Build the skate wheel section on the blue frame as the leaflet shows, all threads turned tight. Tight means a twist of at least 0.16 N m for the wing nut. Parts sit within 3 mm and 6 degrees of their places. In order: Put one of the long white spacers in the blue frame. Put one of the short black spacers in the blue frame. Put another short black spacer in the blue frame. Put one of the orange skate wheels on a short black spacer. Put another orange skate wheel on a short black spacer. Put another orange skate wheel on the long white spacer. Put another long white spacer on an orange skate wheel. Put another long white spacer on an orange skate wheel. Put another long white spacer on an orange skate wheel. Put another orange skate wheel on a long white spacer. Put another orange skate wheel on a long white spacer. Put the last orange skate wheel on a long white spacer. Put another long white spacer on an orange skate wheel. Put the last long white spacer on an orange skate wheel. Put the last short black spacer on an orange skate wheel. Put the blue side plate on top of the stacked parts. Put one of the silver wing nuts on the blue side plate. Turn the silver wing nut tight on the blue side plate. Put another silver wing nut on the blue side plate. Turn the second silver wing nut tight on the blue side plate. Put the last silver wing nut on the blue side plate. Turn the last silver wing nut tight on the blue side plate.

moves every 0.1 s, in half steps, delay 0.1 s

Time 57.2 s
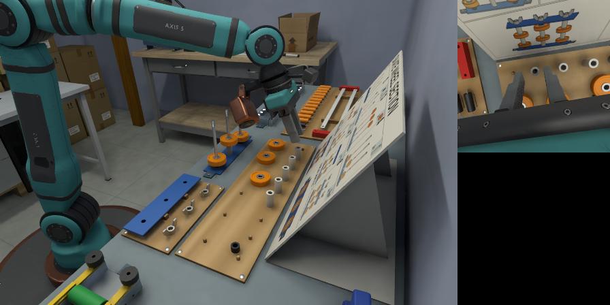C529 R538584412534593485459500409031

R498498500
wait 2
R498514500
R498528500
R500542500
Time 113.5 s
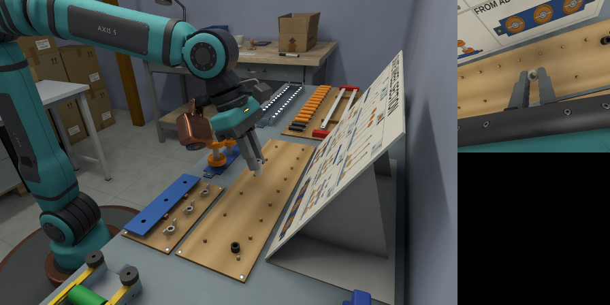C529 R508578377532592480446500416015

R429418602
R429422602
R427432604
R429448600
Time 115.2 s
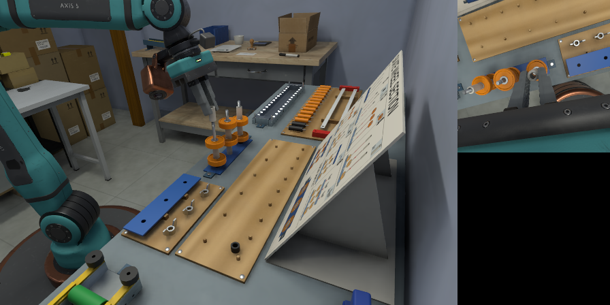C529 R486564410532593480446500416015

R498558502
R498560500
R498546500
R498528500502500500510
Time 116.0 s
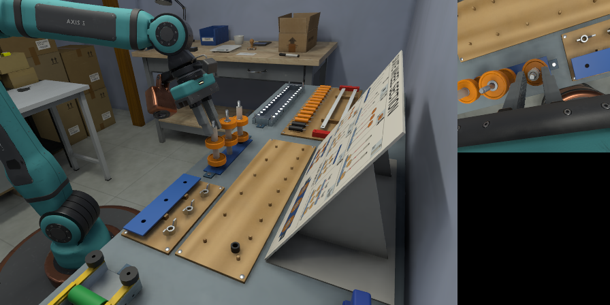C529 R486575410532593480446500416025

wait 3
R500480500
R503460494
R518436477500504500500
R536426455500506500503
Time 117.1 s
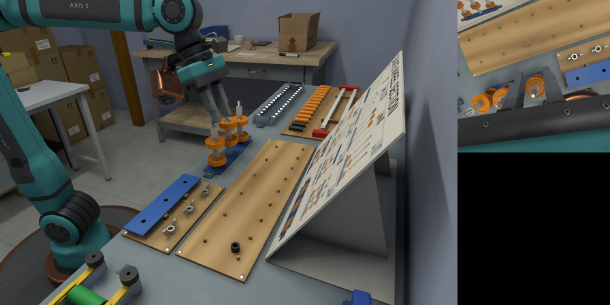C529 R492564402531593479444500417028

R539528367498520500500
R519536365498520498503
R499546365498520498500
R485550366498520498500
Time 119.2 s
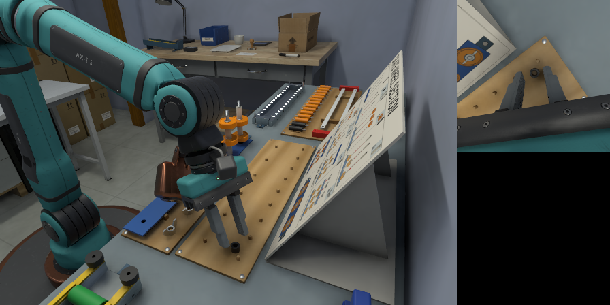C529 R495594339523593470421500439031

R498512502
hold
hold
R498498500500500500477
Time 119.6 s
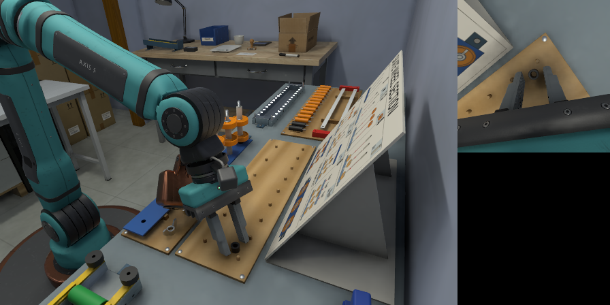C529 R495598339523593470421500439031

hold
hold
hold
hold
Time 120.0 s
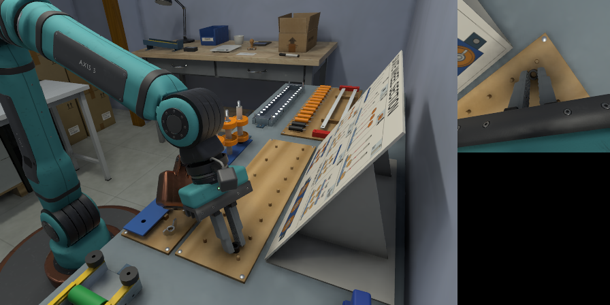C529 R495598339523593470421500439014

hold
R500480502
R499460508
R497438532
R497428562
R496428594
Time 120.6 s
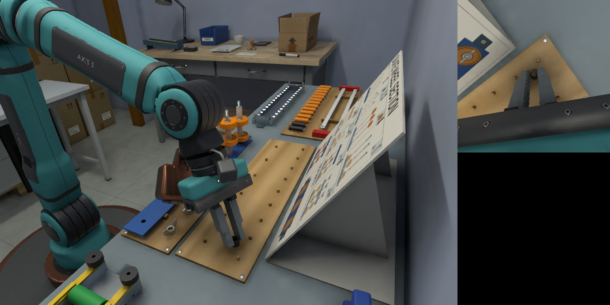C529 R495594341523593470421500439014

R496434614
R495442626
R495444630
R495446632
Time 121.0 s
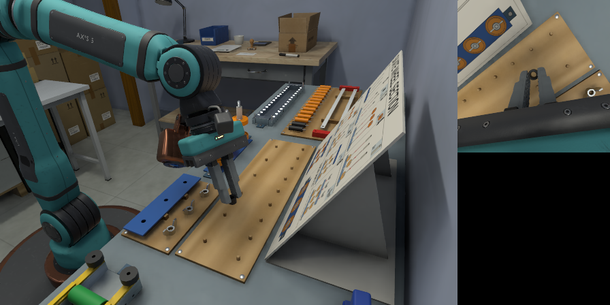C529 R495583357523592470421500439014

R497446632
R497446630
R497446632
R495446632
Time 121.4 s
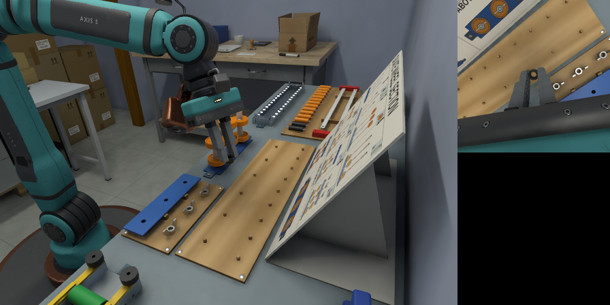C529 R495575376523592470421500439014

R495448634
R495452634
R495458634
R495472634
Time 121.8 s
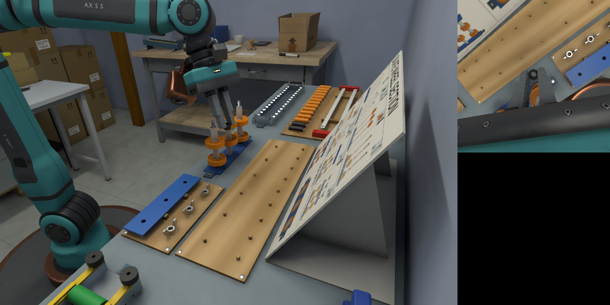C529 R494566400523592470421500439014

R497486628
R497504604
R498516574
R499516540
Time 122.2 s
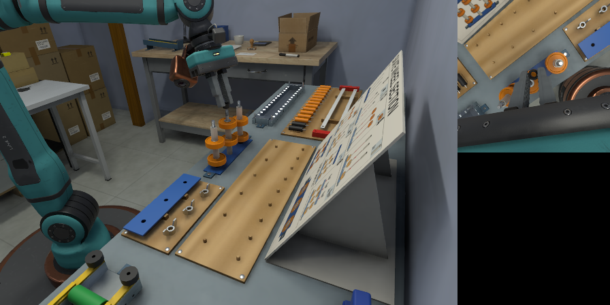C529 R494562420523592469421500439014

R498510518
hold
hold
hold
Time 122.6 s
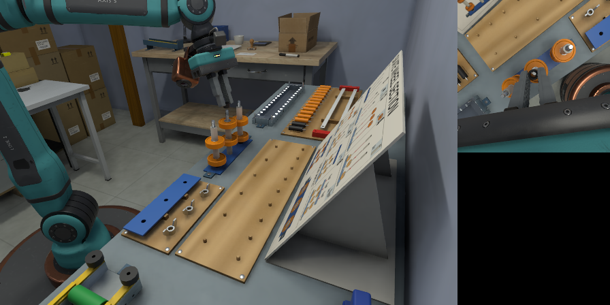C529 R494565425523593470421500439014

hold
hold
hold
R498498498
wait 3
R498502500
R498506500
R498512500
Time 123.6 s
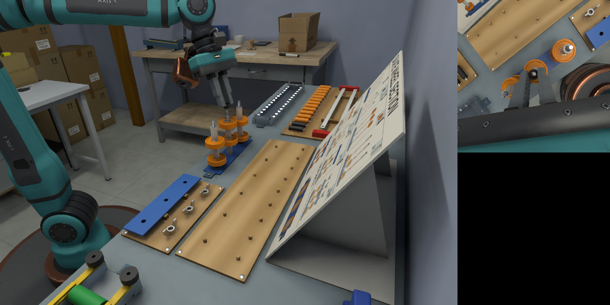C529 R494565425523593470421500439014

R498516500
R498520500
R498524500
R498528500
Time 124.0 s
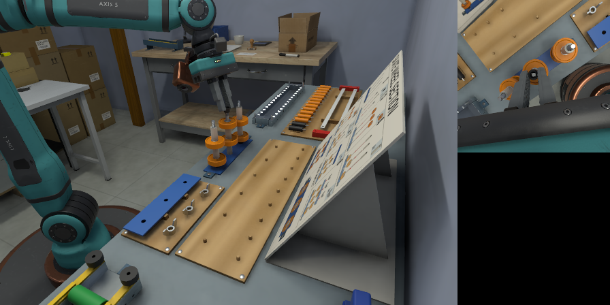C529 R494568425523593470421500439014

R498528500
R496524500
R498514500500500500511
R498506500
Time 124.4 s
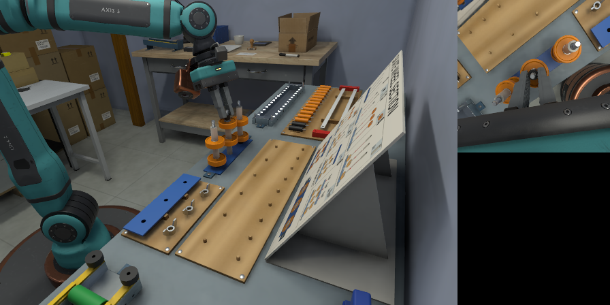C529 R494573425523593470421500439015

hold
hold
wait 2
R498480500
R496460500500500500506
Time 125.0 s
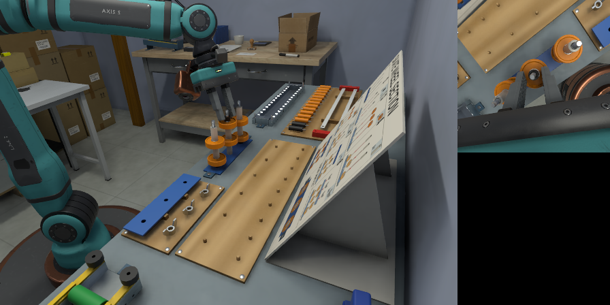C529 R494574425523593470421500439025

R494428496502504500500
R487410485504510502529
R470420457508526505500
R452448428511544507516
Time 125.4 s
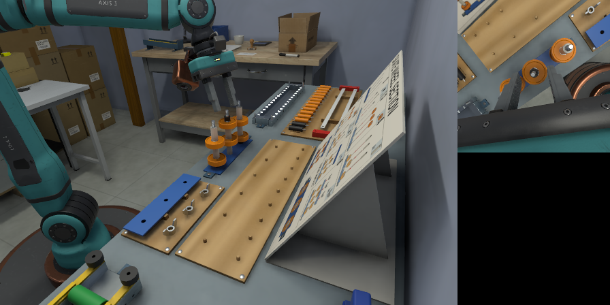C529 R494565424522593471420500440052

R438488406517558509500
R432518398519564510500
R431540396521566508500
R429552396520566506500
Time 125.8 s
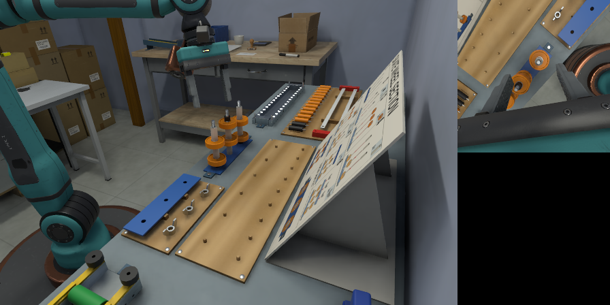C529 R485560411510596474407500465068

R429558396520566504500
R430558398520566502503
R430560398520564500500
R432560400520564498500
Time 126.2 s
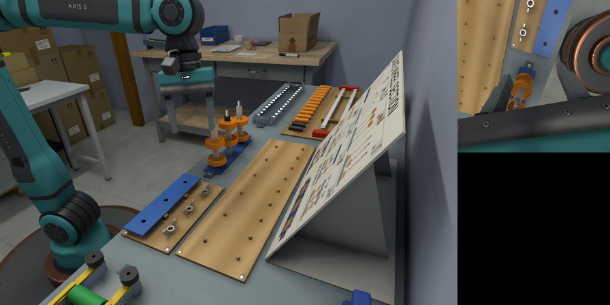C529 R474569395500599484400500501071

R434560402518562496500
R439558411517558493500
R454552430512544495500
R468546453508528497500
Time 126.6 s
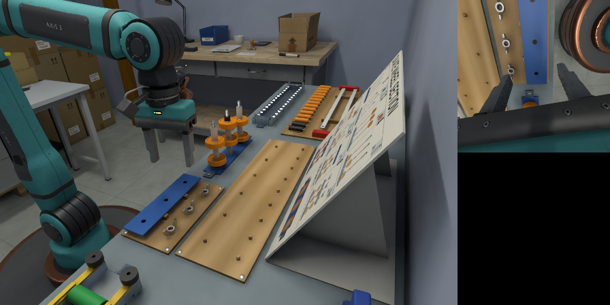C529 R464579379499600496407500536071

R484530477504514498500
hold
hold
hold
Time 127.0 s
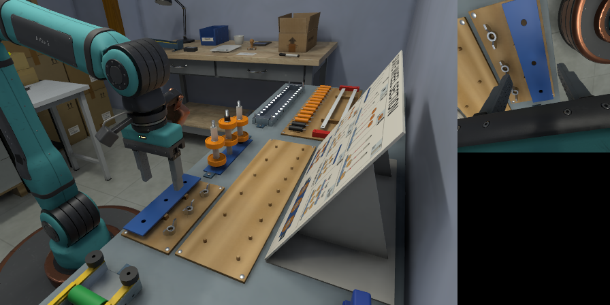C529 R460585373500600501412500547071

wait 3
R498498502
hold
hold
R500520502500500500495
R500542502500500500493
R500560500
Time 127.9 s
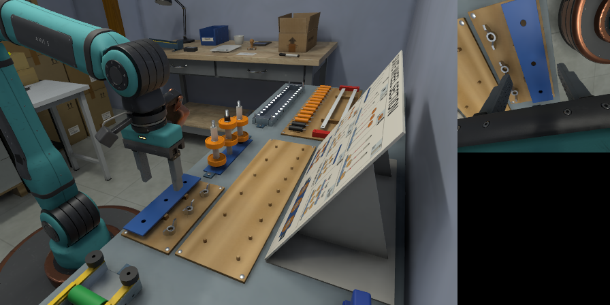C529 R460586373500600500412500547070

R498562500
R498548500
R498530502
hold
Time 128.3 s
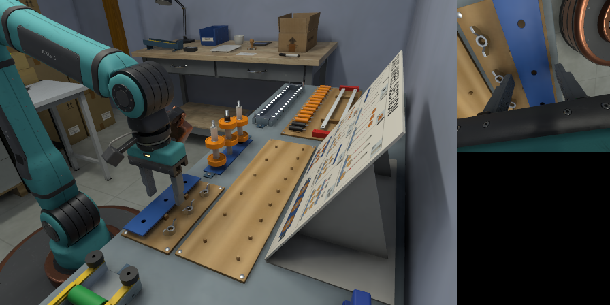C529 R460596373500600500412500547064

hold
R498500502
R498500502500500500475
hold
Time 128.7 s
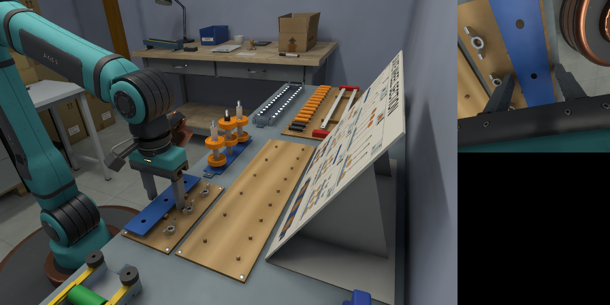C529 R460597373500600500412500547064

R498498500
hold
hold
hold
R498480502
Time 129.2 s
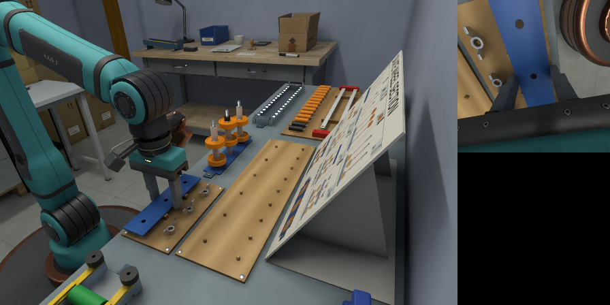C529 R460598373500600500412500547050

R498458502
R500420502
R502392504
R509372515
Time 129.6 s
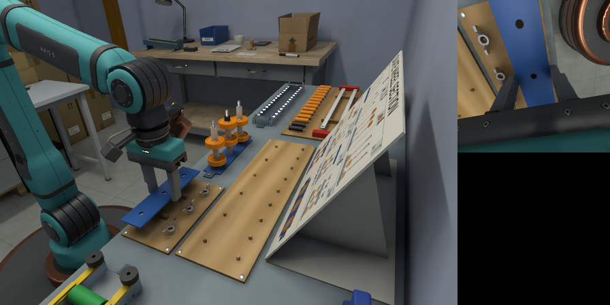C529 R460591373500600501412500547050

R518368530
R533380555
R548402578
R562434600
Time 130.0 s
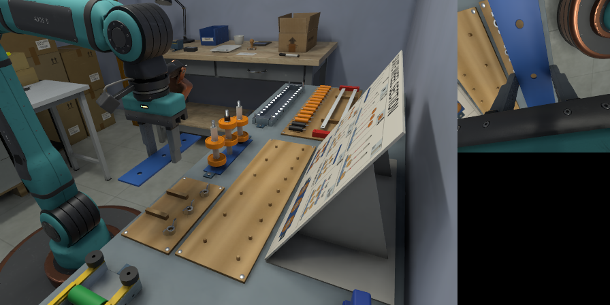C529 R463570378500600500412500548050

R569460610
R574480619
R576490621
R576496623
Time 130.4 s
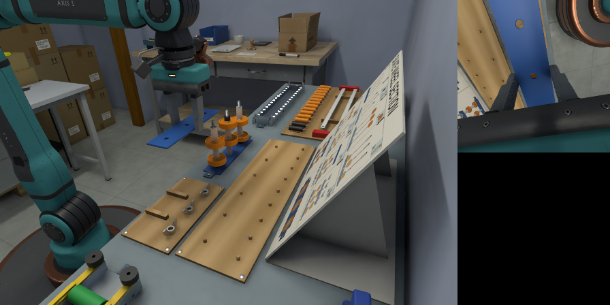C529 R475564395499600500412500548050

R576500621
R574500619
R571504612
R556512591
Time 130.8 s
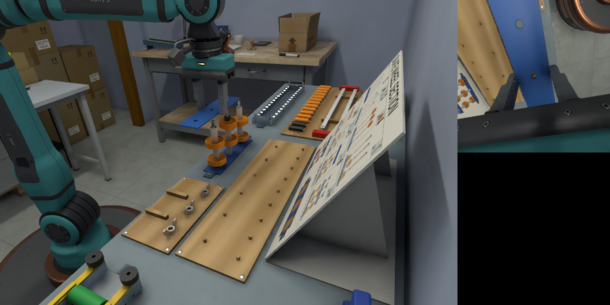C529 R486564412499600500412500548050

R541518566
R521516536
R509508517
hold
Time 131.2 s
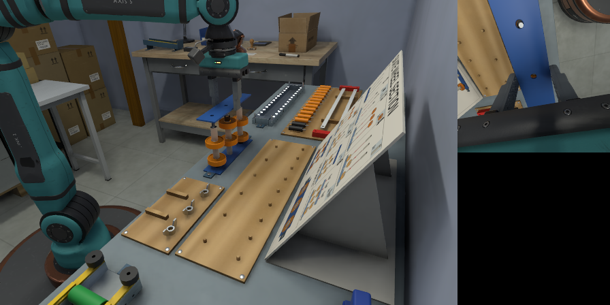C529 R494567425500600500412500547050

hold
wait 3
R496498498
hold
hold
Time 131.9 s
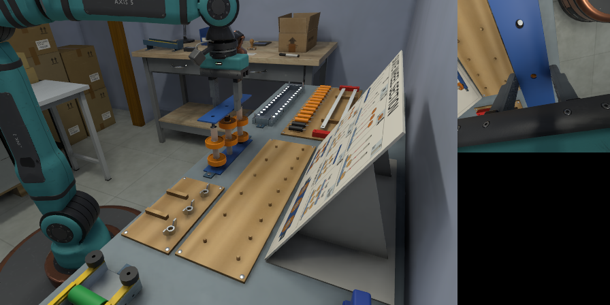C529 R494567425500600500412500547050

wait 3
R498500498
R498504498
R498508498
R498510500
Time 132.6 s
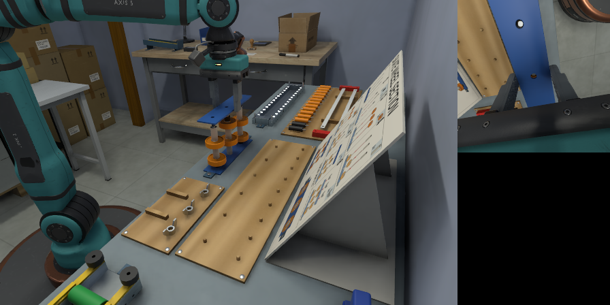C529 R494567425500600500412500547050

R496510500
R496512500
R496510500
R498510500
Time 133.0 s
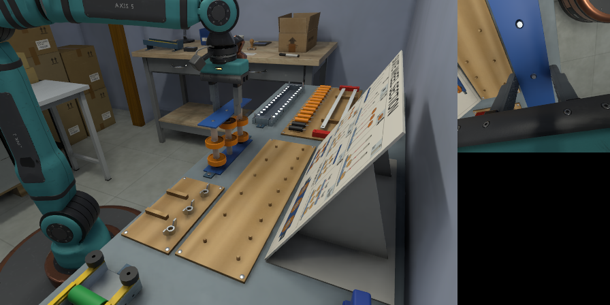C529 R494570425500600500412500547050

R498510500
R498510500
hold
hold
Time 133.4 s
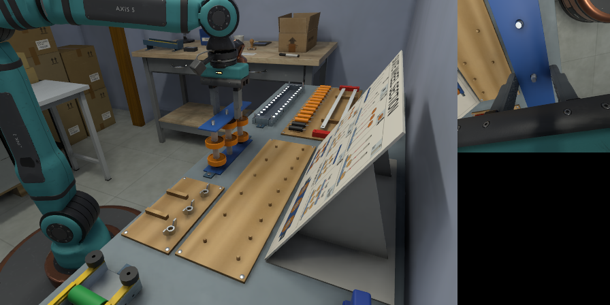C529 R494572425500600500412500547050

hold
R498498500500500500512
hold
hold
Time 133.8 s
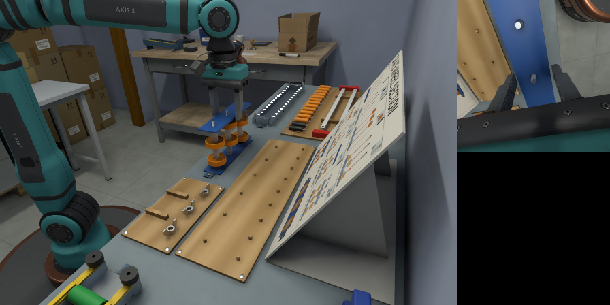C529 R494573425500600500412500547062

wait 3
R496482498500508500500
R497464492500518500497
R494452481500538498500
R490452471500558500497
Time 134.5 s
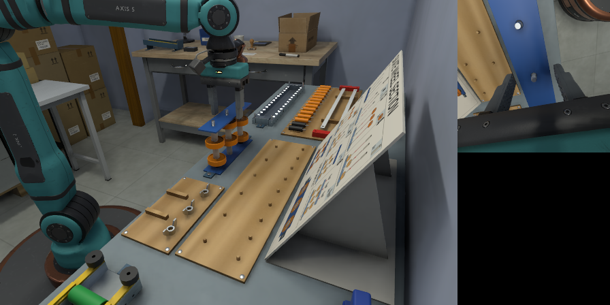C529 R494571425500600500414500551059

R489462465500574500500
R489472463500582500497
R489482461498584500500
R487488461498584500497
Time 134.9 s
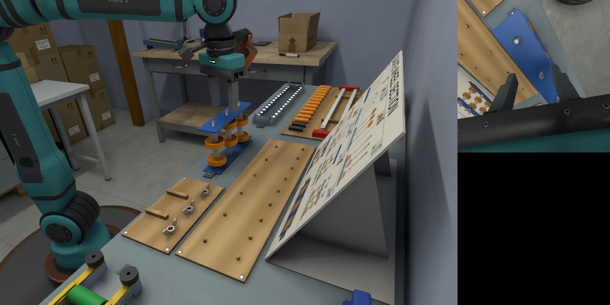C529 R493565420500600501433499574053

R487494461498584500500
R487496461500584500497
R489498461500584498500
R489500461500584498500
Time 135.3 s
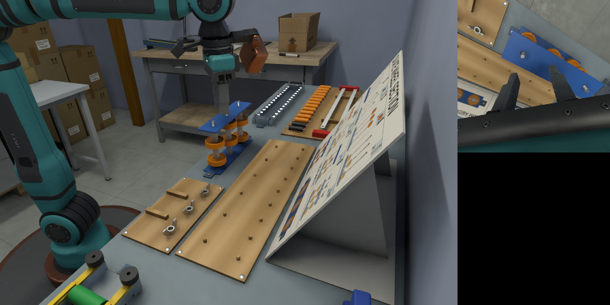C529 R491563413500600500480500598047

R487502461500584500500
R487504461500584500495
R487504461500584500500
R487506461498584500500
